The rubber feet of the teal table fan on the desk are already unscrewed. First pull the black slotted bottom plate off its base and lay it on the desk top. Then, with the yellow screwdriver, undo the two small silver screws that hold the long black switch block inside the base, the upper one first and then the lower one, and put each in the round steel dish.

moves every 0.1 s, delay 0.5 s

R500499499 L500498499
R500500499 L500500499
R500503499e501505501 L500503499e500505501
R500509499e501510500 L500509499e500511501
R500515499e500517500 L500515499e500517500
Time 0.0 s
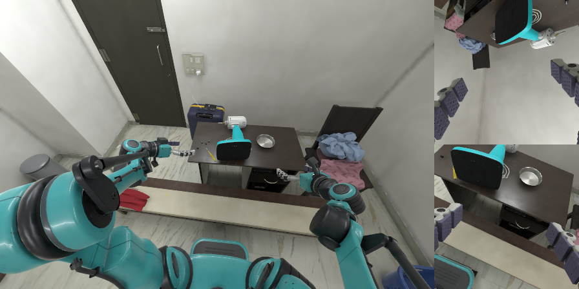C551 R582648336489565575599501514116e531555221 L463650368566556550429526565116e452553263

R500521499e501522501 L500521499e500522501
R500526499e502524503 L500526499e499526503
R500530499e504525505 L500530499e498528505
R500530499e504526504 L500530499e498528504
R500528498e502526503 L500528499e499528502
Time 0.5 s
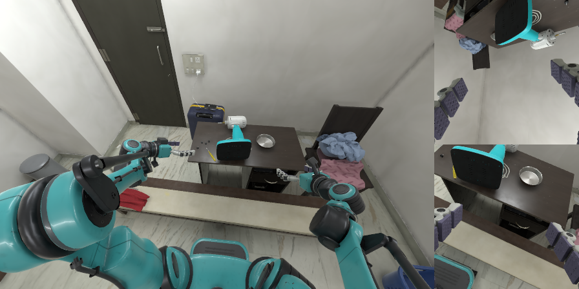C551 R576652335491565576599501512116e522559221 L457654370567556548430526567116e444557264

R500526498e501527501 L500526498e500527501
R500526498e501527501 L500526498e500527501
R500525499e501527500 L500525498e500527500
R501526499e501527501 L500525499e500527501
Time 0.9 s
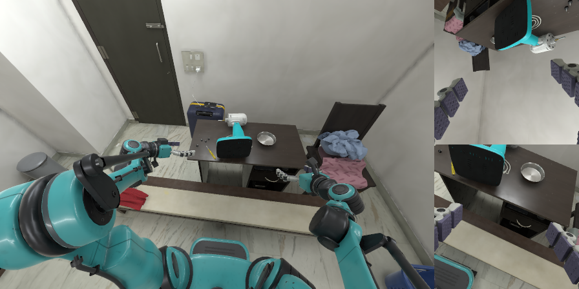C550 R581651337490565576599501512116e528557224 L462653371567556549430526567116e448556267

R501525499e500527500 L500524500e500527500
R500526499e501527501 L500525499e500527501
R500525499e500527500 L500525499e500527500
R500526499e501527501 L500526499e500527501
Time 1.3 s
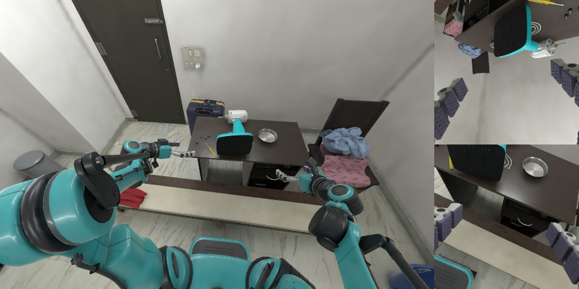C550 R577652340489565575599501514116e526558226 L457654372566556549429526566116e445557269

R500525499e500527500 L500525499e500527500
R500525499e500527500 L500525499e500527501
R500525499e500527500 L500525499e500527501
R500525498e500527500 L500526499e500527501
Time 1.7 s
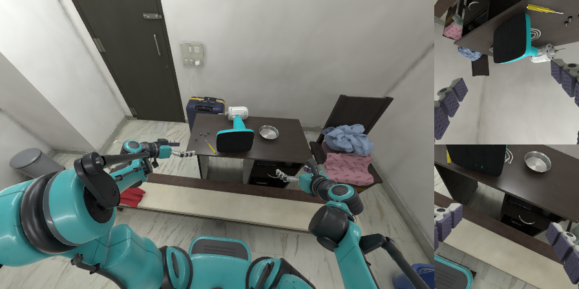C550 R585647335489565575599501514116e535553221 L465649367566556550429526565116e453552263

R500525499e500527500 L500525499e500527501
R500525499e500527500 L500525499e500527500
R500525499e501527500 L500525499e500527500
R500525499e501527501 L500525499e500527500
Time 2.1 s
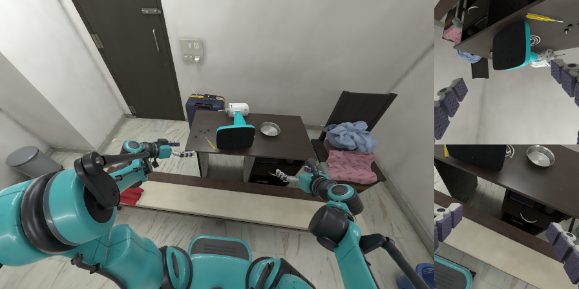C550 R582647338488565575599501514116e532552224 L463649369566556550428526565116e451551265

R500526499e501527501 L500526499e500527501
R500525499e500527500 L500524499e500527500
R500521499e498528497 L500521499e502526496
R500516499e496525496 L501515499e502522495
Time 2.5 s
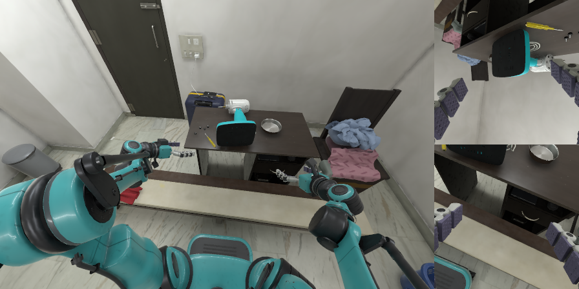C550 R586653340489565575599501514116e536558226 L467656372566556550429526565116e455557268

R500509498e497517497 L501509499e502515496
hold
L500501499
hold
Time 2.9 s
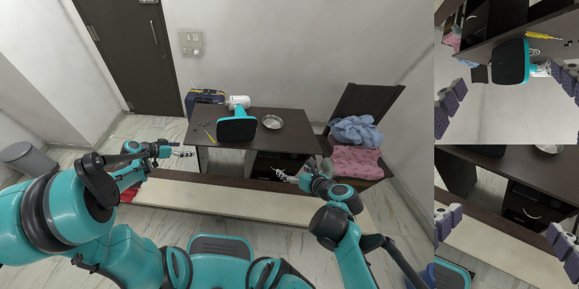C550 R584646336489565575599501514116e533552222 L464648368566556550429526565116e453551264

hold
hold
hold
R499498504500495496460 L504499501502503506500
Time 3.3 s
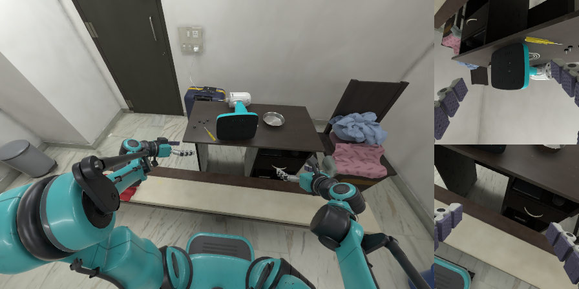C550 R582646338488565575599501515116e530554223 L462649370566556550428526565116e451552264

R497497508500489491460 L509500504504507512500
R496496514500482485460 L514500507506512519500
R495495517500477481460 L518501509507515524500
R494495519500474478460 L519501510508517527500
R494494520501473478460 L520501509508518528500
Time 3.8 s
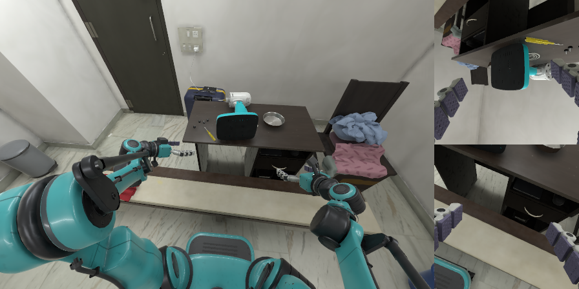C550 R582646338488565575599501515116e531554223 L462649370566556550428526565116e451552264

R493494520501472478460 L520500510508519528500
R493494520502472478462 L520500510509520527500
R493494520502471479500 L520500510509520527500
R493494520502471479500 L519500510509521526500
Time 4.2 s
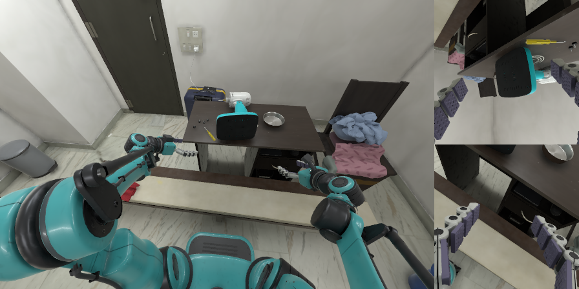C550 R580645343484567572592484535076e535552226 L466650373559567546434506575116e454551261

R493494520502471479500 L519500510508521526500
R493494520503471480500 L519501510508522526500
R493494520503471480500 L519500510508522526500
R493494520503471481500 L518500510507522526500
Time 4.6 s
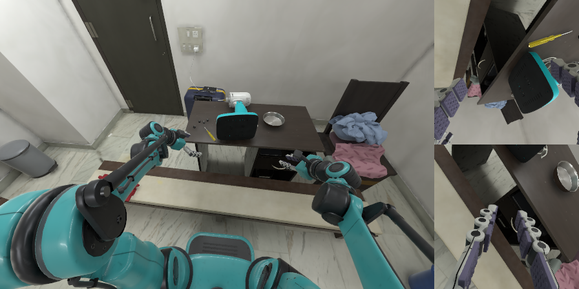C550 R578644350480571567570462561020e540551231 L473651376544580541455480587116e457551259

R493494520504470481500 L518500510507522525500
R493494520504470481500 L518500511507523525500
R493494520504470482500 L518500510507523525500
R493493520504469482500 L518500510507523525500
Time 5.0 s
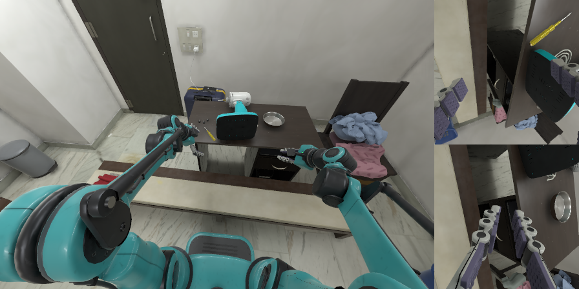C550 R575642357476575562535448577020e544550237 L479651380529587539486463592116e458551261

R493493520504469483500 L518499510506523525500
R493494520505469483500 L518500510506524525500
R493494520505469484500 L518499510506524525500
R493494520505469484500 L518500510506523525500
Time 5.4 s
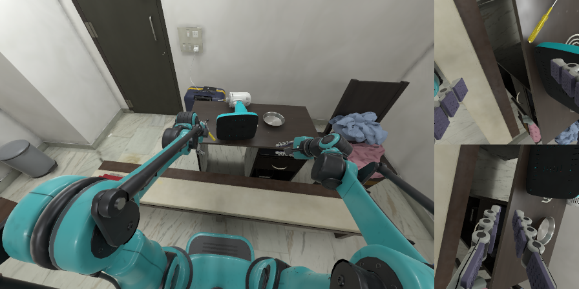C550 R573641363473578557500441581020e546550241 L484652383515590540518457589116e460551263

R493494520505468484500 L518499510506523525500
R492494520505468485500 L518499511506523525500
R492493521506468485500 L517499510505523525500
R493493520506468486500 L517499510505523525500
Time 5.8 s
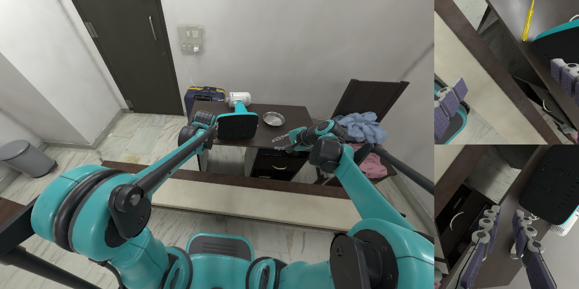C550 R571639371470582549456442569020e550551250 L491652387498589545556463574116e464553268

R493494520506468486500 L518499510505523525500
R493494520506468487500 L518499510505523526500
R492494520506467487500 L518500510505522526500
R492494520506467487500 L518499511505522526500
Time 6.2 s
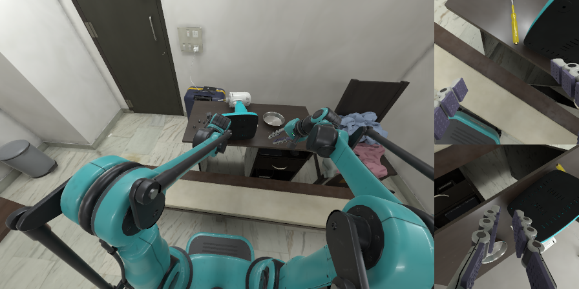C550 R569638378468585542426450544020e552552257 L497652391486584553582480553116e468554272

R493494520506467488500 L518499510505522526500
R492493520506467488500 L517499510505522527500
R493493521506467489500 L518499510506521527500
R493493520506466489500 L517499510506521527500
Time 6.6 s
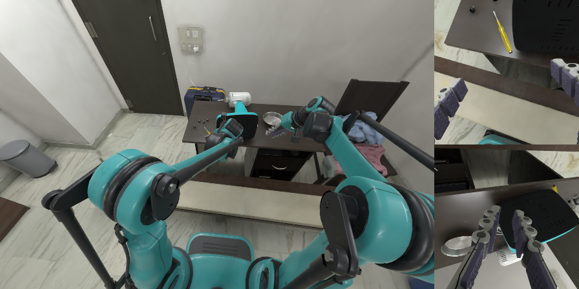C550 R566636385467587536408461510020e554554265 L503653395478575562596504528116e473556276

R492494521506466490500 L518499510506521527500
R492494520506466490500 L518499510506520527500
R492494520506466491500 L518499510506520528500
R493493520506466491500 L518498511506519528500
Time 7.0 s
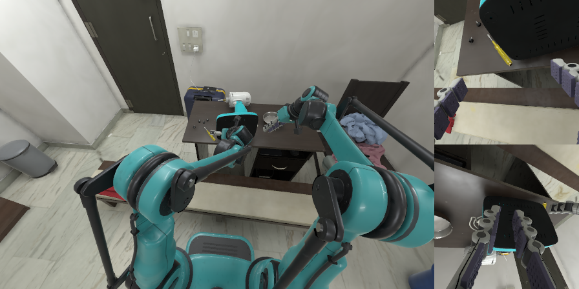C550 R564635391467589530407473476020e555556271 L508653398474566571595530507116e477558278

R492494520505466492500 L518498510507519528500
R493494521505466492500 L519499510507519528500
R493494520505466493500 L519499510508518528500
R492494520506466493500 L518499510508518529500
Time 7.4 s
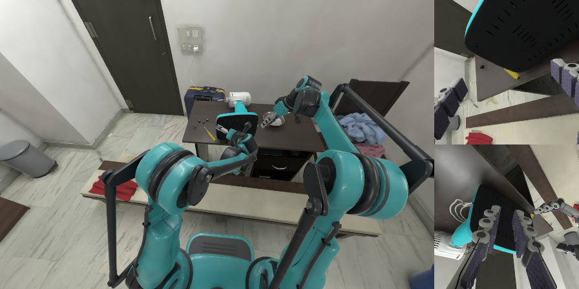C550 R562633398468592522423488437020e556561282 L515653402474551582578561487116e484562284

R492494520506465494500 L518498510509517529500
R492494520505466494500 L518498509509516528500
R493494517504471495500 L516499508508514524500
R494495513503477496500 L512499506506511519500
